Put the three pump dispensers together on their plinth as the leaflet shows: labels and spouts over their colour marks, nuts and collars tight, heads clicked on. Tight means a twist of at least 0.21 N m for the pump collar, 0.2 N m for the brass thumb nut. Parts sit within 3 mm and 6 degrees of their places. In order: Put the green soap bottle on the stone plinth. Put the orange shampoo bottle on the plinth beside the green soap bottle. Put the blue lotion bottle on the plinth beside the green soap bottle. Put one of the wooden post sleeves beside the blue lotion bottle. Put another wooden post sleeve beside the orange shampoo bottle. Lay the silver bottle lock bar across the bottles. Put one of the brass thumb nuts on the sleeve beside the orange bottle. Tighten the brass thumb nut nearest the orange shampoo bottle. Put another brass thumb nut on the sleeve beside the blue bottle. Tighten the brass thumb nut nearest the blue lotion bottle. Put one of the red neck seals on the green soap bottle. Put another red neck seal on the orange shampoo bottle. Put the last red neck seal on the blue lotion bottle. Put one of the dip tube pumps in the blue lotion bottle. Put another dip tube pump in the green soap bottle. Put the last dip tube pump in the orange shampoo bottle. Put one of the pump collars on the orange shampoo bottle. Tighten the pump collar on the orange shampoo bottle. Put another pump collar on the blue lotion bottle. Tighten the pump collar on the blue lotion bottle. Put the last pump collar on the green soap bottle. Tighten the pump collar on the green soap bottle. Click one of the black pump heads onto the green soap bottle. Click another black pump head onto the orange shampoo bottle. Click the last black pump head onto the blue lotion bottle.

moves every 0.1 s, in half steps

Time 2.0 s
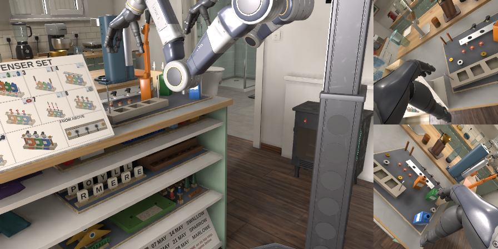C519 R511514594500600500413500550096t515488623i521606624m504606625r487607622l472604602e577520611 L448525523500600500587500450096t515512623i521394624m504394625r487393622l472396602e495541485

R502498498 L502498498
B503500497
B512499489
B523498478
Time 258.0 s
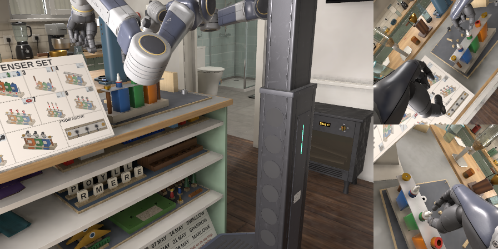C519 R445545561501600499400501508010t515529625i515562626m507545564r490541557l478541551e526503616 L425525494500600500543500410022t517479606i516427608m506457574r490460566l478461560e476522427

R507458548500508500500t500496500i500506500m500499505r500499508l501498506e516476521
R510468579500514500500l501500503e531480533
R511478597500516500500m500498505l500500503e542490538
R512486603500516500500r500500502l500500502e544496536
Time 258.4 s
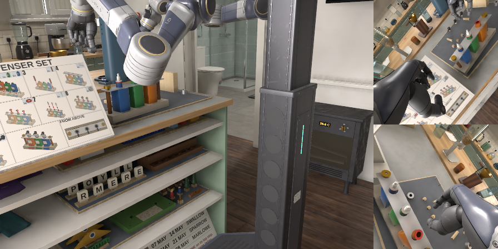C519 R446538576501600499401501517015t515526625i516568626m507544570r490540564l478540557e532500622 L425525494500600500543500410022t517479606i516427608m506457574r490460566l478461560e476522427

R510490606500518500500e545498534
R510492604502518500500m499500502r500500501
R512496603502518500500m499501502r500500501l501500501
R512500603500518500500
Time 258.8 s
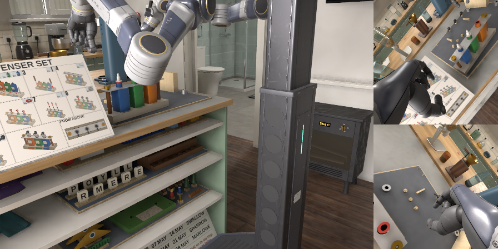C519 R448537599501600499405501530015t515526625i516569626m506543573r490540566l478540558e542500629 L425525494500600500543500410022t517479606i516427608m506457574r490460566l478461560e476522427

R512500603500518502500e534502519
R512502605502518500500l500499501e532494517
R510502606502518500500
R510504604500516500500
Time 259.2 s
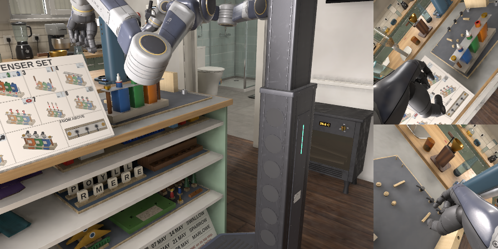C519 R450538622501600499410501543016t515526625i516569626m506544574r490540566l479539560e549500632 L425525494500600500543500410022t517479606i516427608m506457574r490460566l478461560e476522427

R512506603500516502500
R512506603502518502500
R512508603502518500500e508496503
R512510603502518500500e502494502
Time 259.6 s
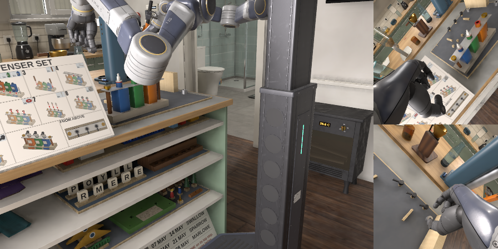C519 R452539645501600499416501554016t515526625i516569626m506544574r490540566l479539560e552500634 L425525494500600500543500410022t517479606i516427608m506457574r490460566l478461560e476522427

R512512603502518502500e498498500
R510514602500518502500
R510518602500518502500
R511526595502516500500
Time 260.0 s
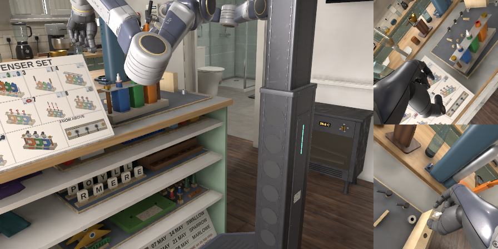C519 R454543667500600499424501565016t515526625i516569626m506544574r490540566l479539560e550500633 L425525494500600500543500410022t517479606i516427608m506457574r490460566l478461560e476522427

R509534577502512500500
R507538556502510502500
R505540530
R503538508
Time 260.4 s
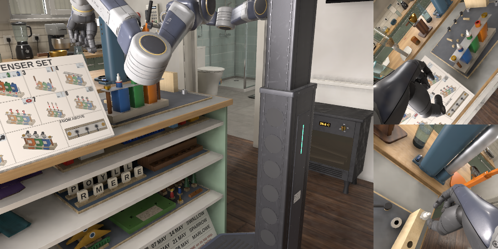C519 R455551681500600500429500570016t515526625i516569626m506544574r490540566l479539560e546503631 L425525494500600500543500410022t517479606i516427608m506457574r490460566l478461560e476522427

R502534498
R502526498
R504514498
hold
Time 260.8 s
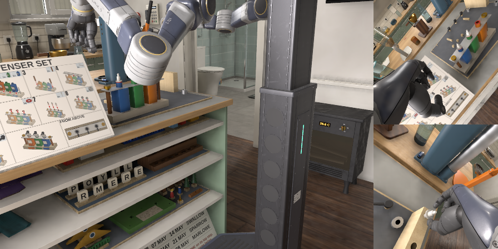C519 R455557680500600500429500570016t515526625i516569626m506544574r490540566l479539560e546506630 L425525494500600500543500410022t517479606i516427608m506457574r490460566l478461560e476522427

R504500500
hold
Rt500505500i500495500
Rt500506500i500494500
Ri500494500
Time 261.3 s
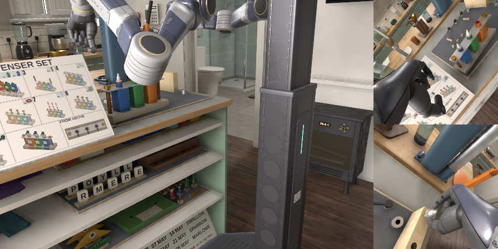C519 R455557680500600500429500570011t515529625i516565626m506544574r490540566l479539560e546506630 L425525494500600500543500410022t517479606i516427608m506457574r490460566l478461560e476522427

Rt500505500i500493500
Rt500505500i500493500
Rt500505500i501493500
Rt500505500i501493500
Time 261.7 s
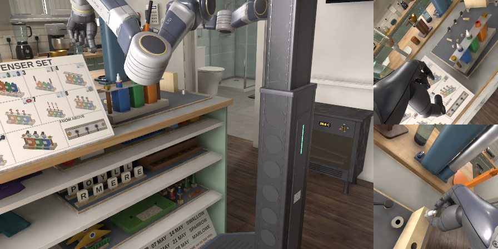C519 R455557680500600500429500570003t515534625i516559626m506544574r490540566l479539560e546506630 L425525494500600500543500410022t517479606i516427608m506457574r490460566l478461560e476522427

Rt500505498i501493498m500500499r500500499
Rt501511496i502488495m500500497r500500497l501501498
Rt501516494i502485493
R502496500m500500497r500500497l501500497
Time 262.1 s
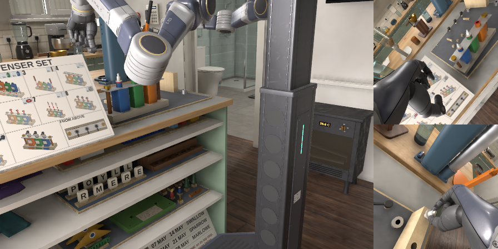C519 R455557680500600500429500570001t515534624i516557626m506544572r490540564l479539558e546506630 L425525494500600500543500410022t517479606i516427608m506457574r490460566l478461560e476522427

R502482500t502516495i503485495m500500497r500500497l501500497
R504464500m500500497
R504436500m500500497r500500497l500500498e497462506
R504412498i501484494m500500497r500500497l500500498
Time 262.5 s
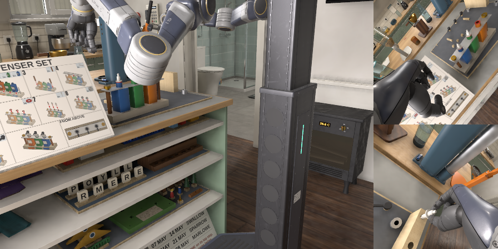C519 R455550681500600500429500570000t515535624i518557626m506544569r490540561l479539555e546502631 L425525494500600500543500410022t517479606i516427608m506457574r490460566l478461560e476522427

R504400498
R504404496m501500497r500501497l500501498
R503420488
R503440474m500500497l500501498
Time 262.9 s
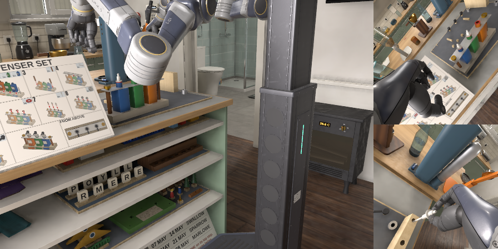C519 R454530679500600501429499570000t515535624i516557626m507544565r490541558l479540553e545493631 L425525494500600500543500410022t517479606i516427608m506457574r490460566l478461560e476522427

R505454445
R506462417m500501498r500501499l500501499e523480512
R507468401
R506474397
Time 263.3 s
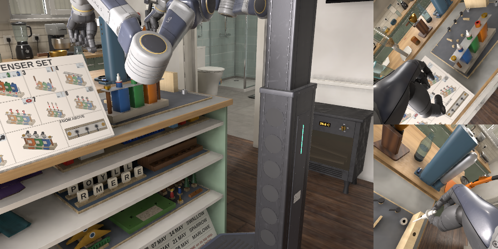C519 R455521663500600501429499570001t515535624i516557626m507545563r490542557l478541551e550489633 L425525494500600500543500410022t517479606i516427608m506457574r490460566l478461560e477522428

R506482395r499501499l500501499
R506484395
R506486395e491488495
R504488395e485480491
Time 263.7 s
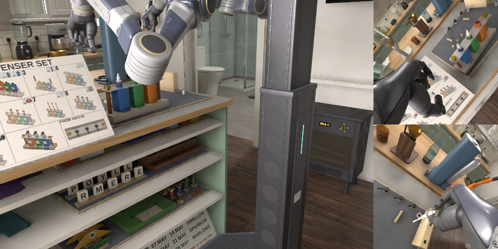C519 R455518641500600501429499570001t515535624i516557626m507545563r490542556l478542551e551487633 L425525494500600500543500410022t517479606i516427608m506457574r490460566l478461560e477522427

R506488395e477484488
R506488393e470486485
R506492395
R506494395
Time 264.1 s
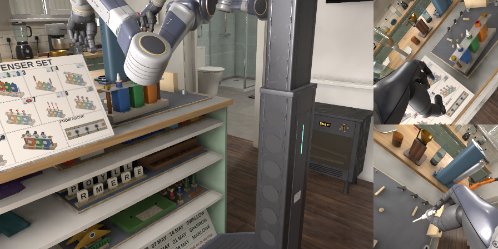C519 R456516618500600501429499570001t515535624i516557626m507545563r490542556l478542551e545484631 L425525494500600500543500410022t517479606i516427608m506457574r490460566l478461560e476522427

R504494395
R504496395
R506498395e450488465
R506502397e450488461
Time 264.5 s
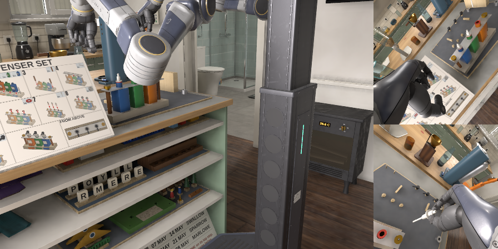C519 R456515594500600501429499570001t515535624i516557626m507545563r490542556l478542551e535482624 L425525494500600500543500410022t517479606i516427608m506457574r490460566l478461560e476522427

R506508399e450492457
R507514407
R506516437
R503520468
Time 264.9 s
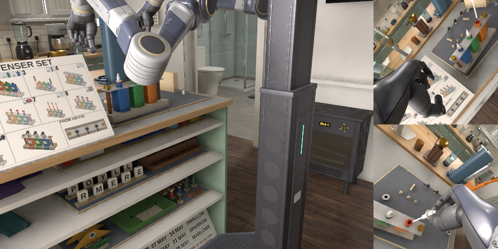C519 R457518575500600501429499570001t515535624i516557626m507545563r490542556l478542551e526482616 L425525494500600500543500410022t517479606i516427608m506457574r490460566l478461560e476522427

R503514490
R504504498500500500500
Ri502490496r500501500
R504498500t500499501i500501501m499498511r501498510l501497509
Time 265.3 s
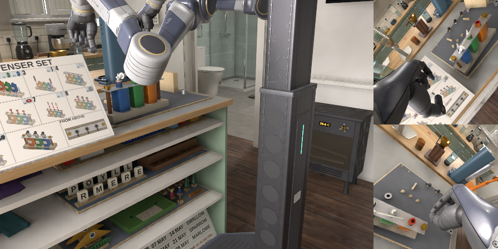C519 R457520574500600501429500570000t516540623i517551624m507545563r490542556l478542551e525483615 L425525494500600500543500410022t517479606i516427608m506457574r490460566l478461560e476522427

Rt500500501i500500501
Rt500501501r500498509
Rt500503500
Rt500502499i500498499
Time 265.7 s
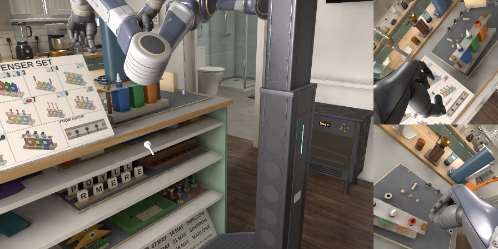C519 R457520574500600501429500570000t515539625i517552626m506543574r490540566l479539559e525483615 L425525494500600500543500410022t517479606i516427608m506457574r490460566l478461560e476522427

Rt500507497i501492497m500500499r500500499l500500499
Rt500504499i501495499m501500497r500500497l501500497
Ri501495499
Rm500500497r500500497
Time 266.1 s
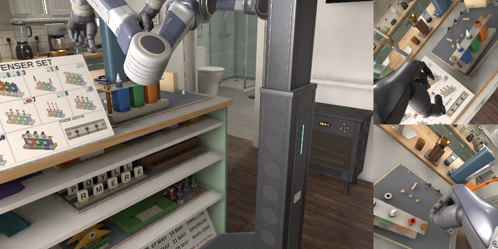C519 R457520574500600501429500570000t515540624i517551626m507543571r490540564l479539557e525483615 L425525494500600500543500410022t517479606i516427608m506457574r490460566l478461560e476522427

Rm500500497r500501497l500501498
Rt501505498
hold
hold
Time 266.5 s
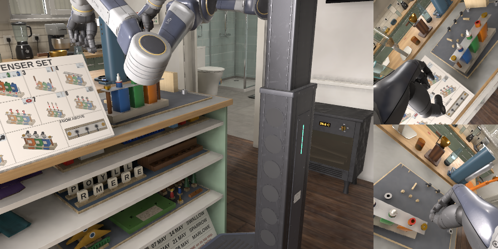C519 R457520574500600501429500570000t515540624i517551625m506543569r490541561l479540555e525483615 L425525494500600500543500410022t517479606i516427608m506457574r490460566l478461560e476522427

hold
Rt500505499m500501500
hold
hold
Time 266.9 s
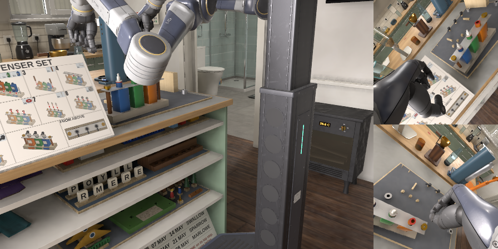C519 R457520574500600501429500570000t515539624i517551625m506544568r490541561l479540555e525483615 L425525494500600500543500410022t517479606i516427608m506457574r490460566l478461560e476522427

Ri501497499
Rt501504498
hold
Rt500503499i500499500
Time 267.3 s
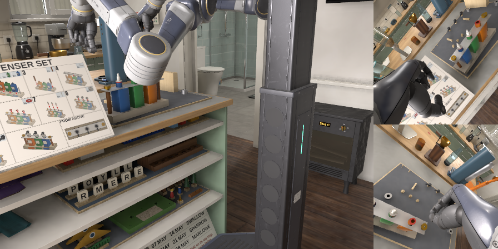C519 R457520574500600501429500570000t515539624i518550625m506544569r490541561l479540555e525483615 L425525494500600500543500410022t517479606i516427608m506457574r490460566l478461560e476522427

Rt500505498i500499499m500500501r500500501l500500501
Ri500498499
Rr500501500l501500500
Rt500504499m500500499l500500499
